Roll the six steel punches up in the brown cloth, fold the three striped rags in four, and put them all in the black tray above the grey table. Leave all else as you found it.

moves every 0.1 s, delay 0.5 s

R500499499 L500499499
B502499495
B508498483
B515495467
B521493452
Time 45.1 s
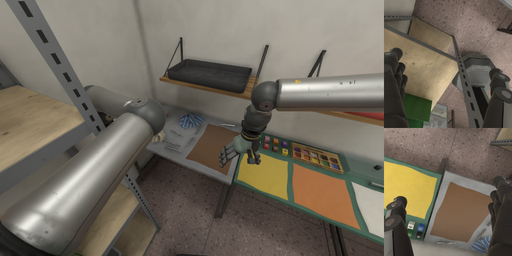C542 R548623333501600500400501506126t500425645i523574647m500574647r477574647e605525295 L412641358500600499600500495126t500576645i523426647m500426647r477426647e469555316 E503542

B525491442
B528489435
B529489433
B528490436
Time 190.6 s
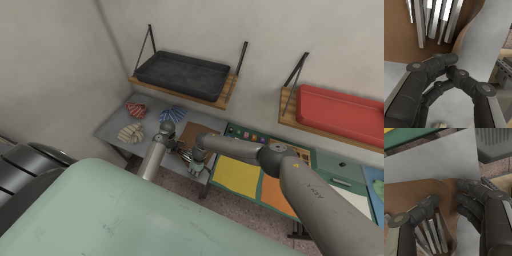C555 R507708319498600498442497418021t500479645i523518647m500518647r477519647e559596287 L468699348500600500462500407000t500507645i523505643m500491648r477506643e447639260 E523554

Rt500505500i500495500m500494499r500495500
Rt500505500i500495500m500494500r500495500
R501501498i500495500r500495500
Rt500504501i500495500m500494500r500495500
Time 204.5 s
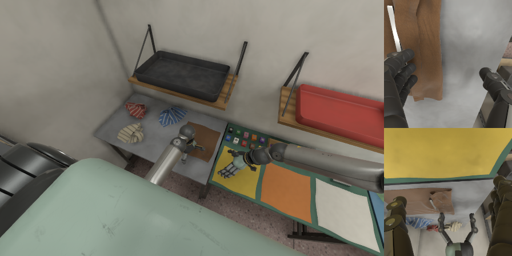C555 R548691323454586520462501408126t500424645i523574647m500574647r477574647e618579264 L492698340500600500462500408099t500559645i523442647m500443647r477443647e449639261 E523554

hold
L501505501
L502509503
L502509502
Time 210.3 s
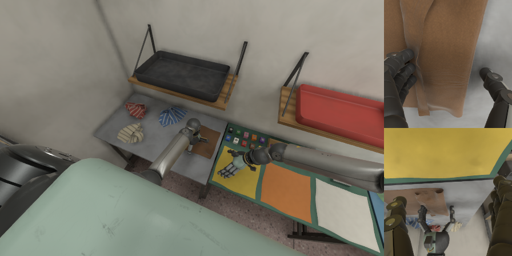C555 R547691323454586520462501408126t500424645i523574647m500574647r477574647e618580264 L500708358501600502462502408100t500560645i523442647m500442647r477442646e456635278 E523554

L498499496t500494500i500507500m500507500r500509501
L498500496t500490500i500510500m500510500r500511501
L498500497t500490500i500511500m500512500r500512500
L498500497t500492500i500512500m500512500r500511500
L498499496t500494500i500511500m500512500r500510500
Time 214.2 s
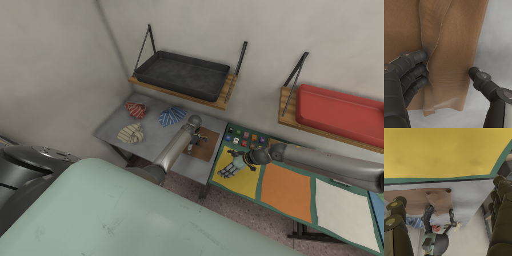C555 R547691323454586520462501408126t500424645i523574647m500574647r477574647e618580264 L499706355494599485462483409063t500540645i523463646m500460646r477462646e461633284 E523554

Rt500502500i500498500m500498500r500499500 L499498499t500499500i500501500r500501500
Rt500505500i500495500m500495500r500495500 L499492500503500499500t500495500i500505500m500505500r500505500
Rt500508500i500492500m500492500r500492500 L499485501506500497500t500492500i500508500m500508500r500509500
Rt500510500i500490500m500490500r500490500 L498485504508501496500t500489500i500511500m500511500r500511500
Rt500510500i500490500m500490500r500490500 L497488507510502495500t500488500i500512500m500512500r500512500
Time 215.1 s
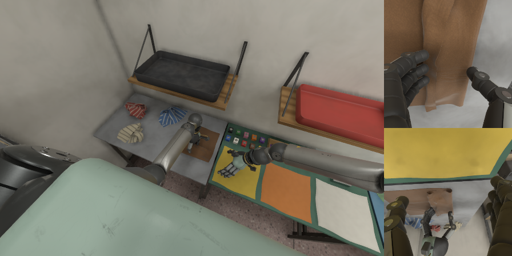C555 R547691323454586520462501408119t500430645i523567647m500567647r477567647e618580264 L499701355496599488462488409053t500536645i523466646m500465647r477466647e459634281 E523554

Rt500507500i500489500m500489500r500489500 L496497509513504493500i500504501
Rt500508500i500488500m500489500r500489500 L496498509513504493500t500494499i500502500
Rt500509499i500488500m500489500r500489500 L497498510513504494500t500500501i500500501
Rt500510499i500488500m500488500r500488500 L496498510512504494500t500498500i500501500m500501500r500502500
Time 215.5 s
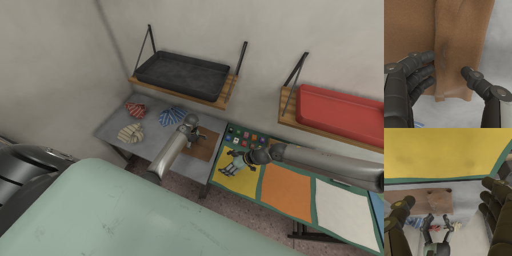C555 R547691323454586520462501408096t500440645i523554647m500554647r477555647e618580264 L498699359504600506457507410038t500528644i523473646m500472646r477473646e454637274 E523554

Rt500510500i500488500m500488500r500488500 L498498506508502496500t500501500r500501500
Rt500510500i500488500m500488500r500488500 Lr500499500
Rt500510500i500495500m500494500r500490500 Lt500501500r500499500
Rt500511500i500495500m500495500r500495500
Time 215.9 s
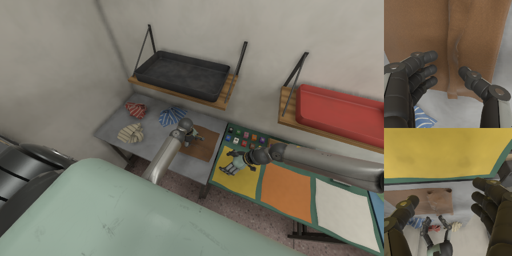C555 R547691323454586520462501408077t500447646i523541647m500542647r477542647e618580264 L496698365514596524454528416030t500524644i523476646m500476646r477477647e450638268 E523554

Rt500512500i500496500m500496500r500496500
Rt500512500
Rt500502500i500499500m500499500
R497499501501500500500t500506498i500496499m500495499r500496499 L499499499
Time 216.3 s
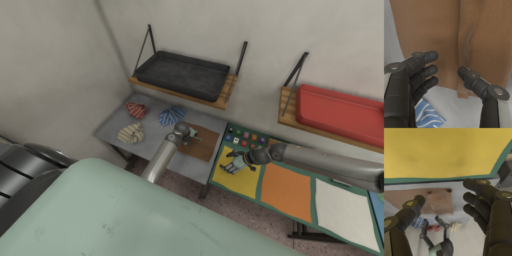C555 R547691323454586520462501408053t500457645i523528647m500528647r477528647e618580264 L496697367519593533453538420030t500524645i523477647m500476646r477477647e449638265 E523554

R491499504502499500500t500502500i500499500m500499500r500499500e496506501
R484499508504499500500t500505500e494512500
R478498512506499499500i500501500r500501500e492517499
R473497514508499499500t500506499i500498499m500498499r500498499e490521499
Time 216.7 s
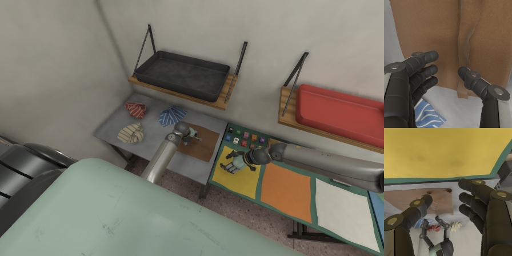C555 R547691323454586520462501408037t500469645i523523647m500524647r477524647e618580264 L496697367519593533453538420030t500525645i523477647m500477646r477477647e448638265 E523554

R470496517510500499500t500502500i500501500m500501500r500501500e487525498
R468495519510500498500e484529496
R469493520510501498500e482532494
R473492520510503497500e481534491
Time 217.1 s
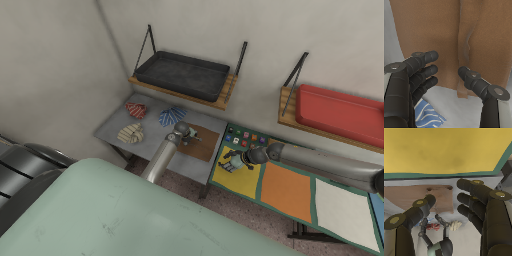C555 R542691326453585523463505407032t500473645i523522647m500522647r477522647e615585264 L496697367519593533453538420030t500525645i523477647m500477646r477477647e448638265 E523554

R478492519509505496500e479535488
R485493517507506496500e477535485
R493496514505507495500e476534482
R500500509502507494500e475532481
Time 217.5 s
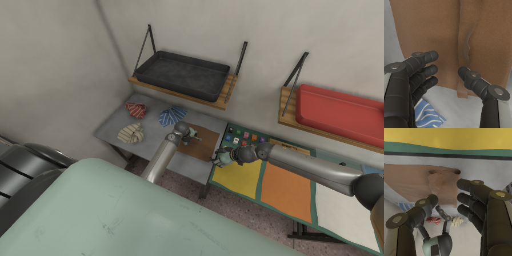C555 R529689334455582534464519408030t500475645i523522646m500522646r477522646e609597262 L496697367519593533453538420030t500525645i523477647m500477646r477477647e449639265 E523554

R508503504500508494500e476530479
R514507499498508493500e477527478
R517510494496508493500e478523479
R519512490495507494500e480520479
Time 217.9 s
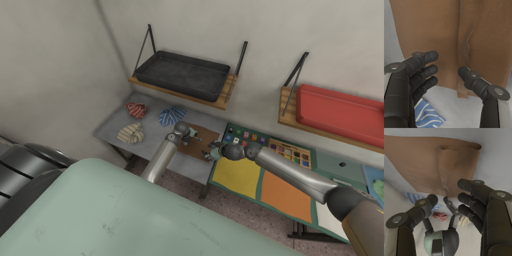C555 R521686343463580547459532414030t500475645i523523646m500523647r477523647e600612256 L496697367519593533453538420030t500525645i523477647m500477646r477477647e449638265 E523554

R519513488494506495500e482516481
R517513487494505496500e485512484
R514511487495504496500e488509487
R511508489496503497500e492507491
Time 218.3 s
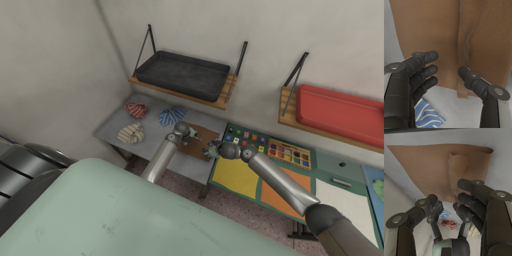C555 R526688345476584549453535419030t500475645i523523646m500523647r477523647e590624246 L496697367519593533453538420030t500525645i523477647m500477646r477477647e449638265 E523554

R506504493498502498500e495504496
R502501497499501499500
hold
hold
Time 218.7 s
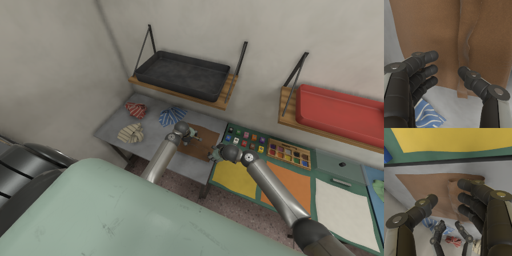C555 R534694340486589543449531420030t500475645i523523646m500523647r477523647e583630238 L496697367519593533453538420030t500525645i523477647m500477646r477477647e449638266 E523554

B500500504
B500500518
B500500535
B500500544
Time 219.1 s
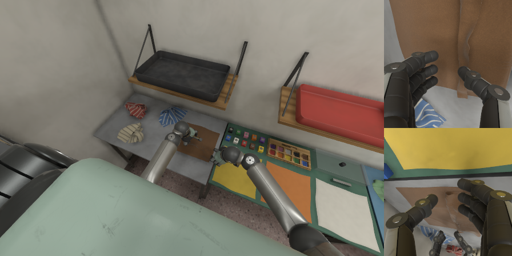C555 R536696338490591541448530420030t500475645i523523646m500523647r477523647e582631237 L496697367519593533453538420030t500525645i523477647m500477646r477477647e449638266 E523554

B500500541
B500500528
hold
hold
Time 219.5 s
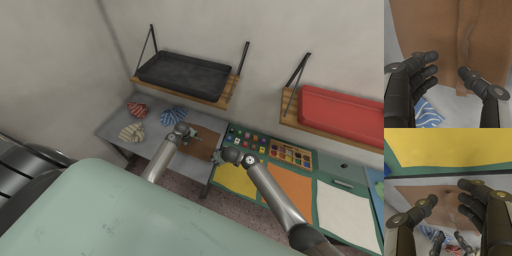C555 R536696338489591541448530420030t500475645i523523646m500523647r477523647e581631239 L496697367518593533453538420030t500525645i523477647m500477646r477477647e447638265 E523554

hold
hold
hold
hold
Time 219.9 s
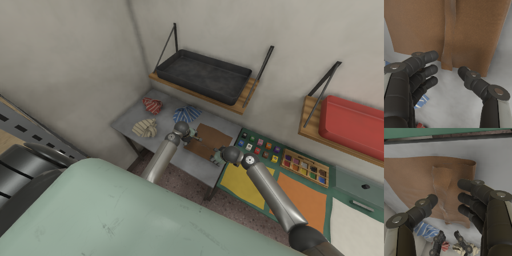C555 R536696338490591541448530420030t500475645i523523646m500523647r477523647e582631237 L496697367519593533453538420030t500525645i523477647m500477646r477477647e449638265 E523554

R500506501502499505500 L500507503
R502513502505498511500 L501514507
R503515503505498511500 L501516509
R504512505504498509500 L502514508
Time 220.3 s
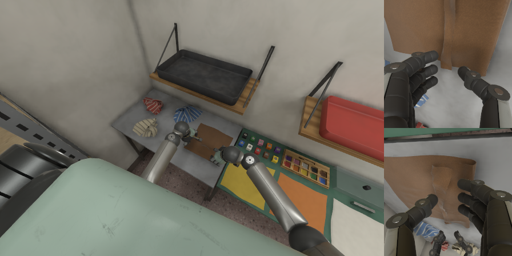C555 R536696338490591541448530420030t500475645i523523646m500523647r477523647e582631237 L496697367519593533453538420030t500525645i523477647m500477646r477477647e449638266 E523554

R503508506 L502510507
R504505506 L502506506
R504503507 L503503506
R505502508 L504500507
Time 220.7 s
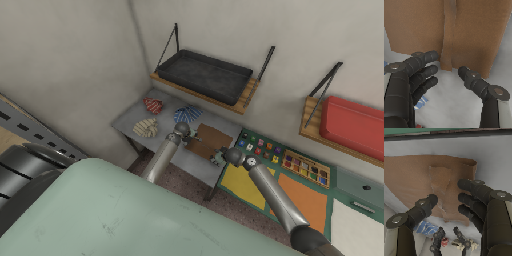C555 R536700339480588544446528420030t500475645i523523646m500523647r477523647e584631235 L496701369519593533453538420030t500525645i523477647m500477646r477477647e449638269 E523554

R506500509 L505500506
R507500510 L505499506
R506500510 L504500507
R506500510 L504500507
